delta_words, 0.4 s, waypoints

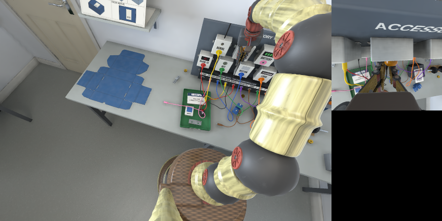R 418 588 600, 22 97 12, 94 -18 -29, 10. Base. Camera 907, 0 90 43, 100 0 0

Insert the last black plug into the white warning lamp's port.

R near 1 tipaway 0 open 12 B500500500
